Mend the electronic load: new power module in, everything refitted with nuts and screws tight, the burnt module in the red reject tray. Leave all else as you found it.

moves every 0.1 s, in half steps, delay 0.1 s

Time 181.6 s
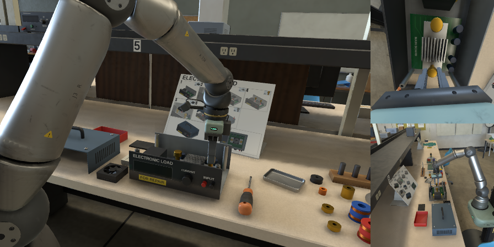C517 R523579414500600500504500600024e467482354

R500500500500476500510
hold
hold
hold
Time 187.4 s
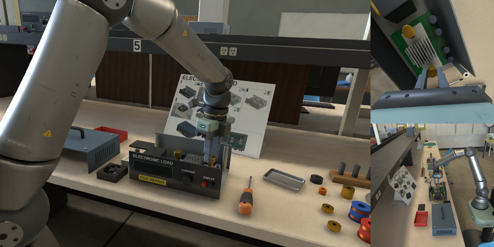C517 R523579414500600500557500582024e466482355

R500500500500382500500
R500500500500390500500
R500500500500432500500
R500500500500476500510
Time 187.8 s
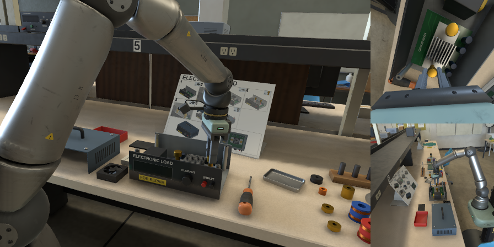C517 R523579414500600500478500598024e468482353

hold
hold
hold
R500500500500510500500
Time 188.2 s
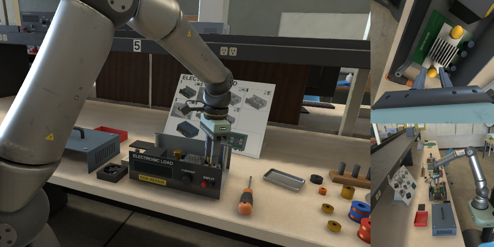C517 R523579414500600500474500596034e469483352

R500500500500550500500
R500500500500594500500
R500500500500614500500
R500500500500618500500
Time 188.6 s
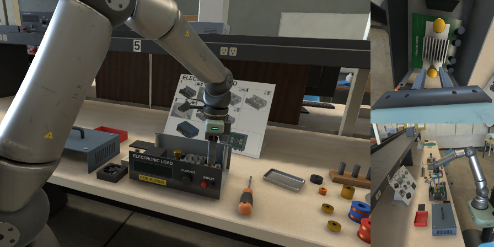C517 R523579414500600500522500598034e467482354

R500500500500618500500
R500500500500618500500
R500500500500618500500
R500500500500618500500
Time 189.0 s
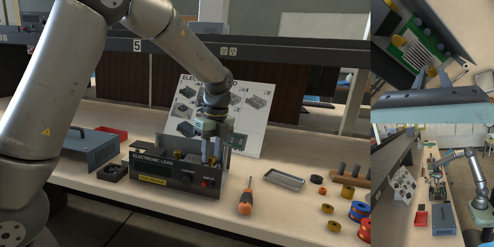C517 R523579414500600500590500544034e464482357

R500500500500616500500
R500500500500616500500
R500500500500618500500
R500500500500618500500
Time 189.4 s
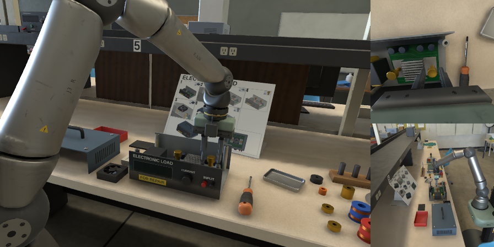C517 R523579414500600500591500458034e462482359

R500500500500618500500
R500500500500618500500
R500500500500618500500
R500500500500618500500
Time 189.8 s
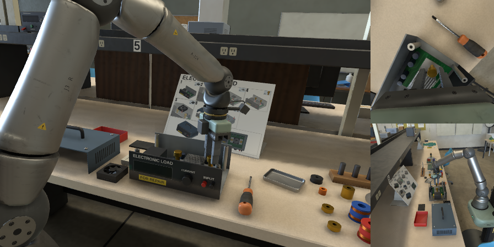C517 R523579414500600500523500403034e460482362

R500500500500618500500
R500500500502618499500e494500506
R500500500502616499500
R500500500500616500500
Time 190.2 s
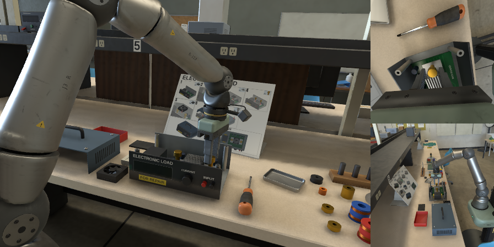C517 R523579414500600500438500421034e458482365

R498502501500618500500
R500500500500618500500
R500498500500618500500
R500500500500610500500
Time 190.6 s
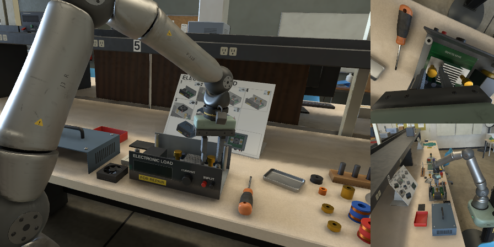C517 R523579414500600500400500499034e455482368

R500500500502568499500
R502500499499524498466
hold
hold
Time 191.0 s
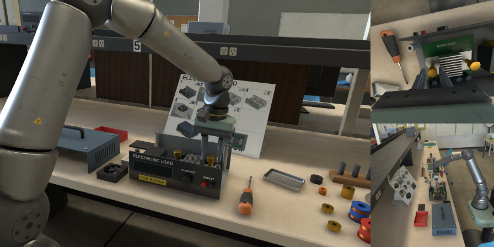C517 R523579414500600499408501540024e454483370

hold
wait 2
R500502500500450500500
R500502500500400500500
R500502500500384500500
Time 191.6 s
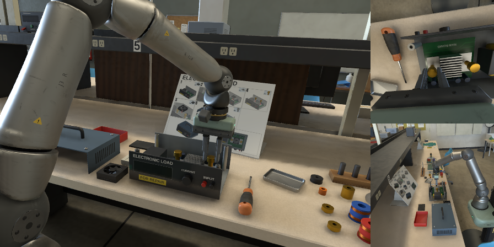C517 R523579414501600499403501526024e454483369

R500502500500382500500
R500502500498380501500
R500502500498382501500
R500502500498382501500
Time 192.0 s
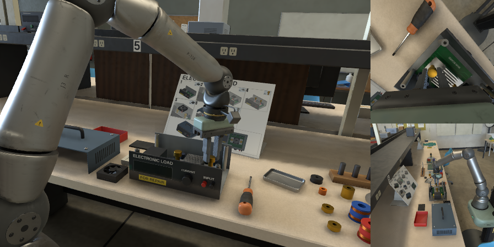C517 R523579414501600500420500441024e456482366

R500502500498382501500
R500500500498382501500
R500500500498382501500
R500502500498382501500
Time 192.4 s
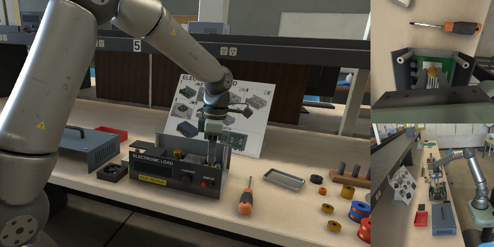C517 R523579414501600500496500400024e459482363

R500502500498382501500
R500502500497382499500
R500502500497382499500
R500500500498382501500
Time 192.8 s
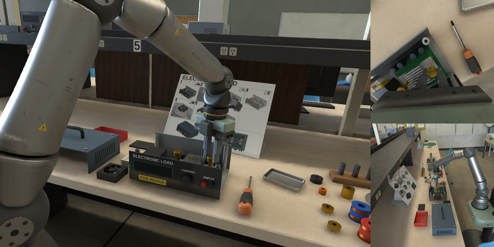C517 R523579414500600500576500435024e461482361

R500500500500382500500
R500500500500382500500e514500483
R500502500499382498500
R500500500500382500500
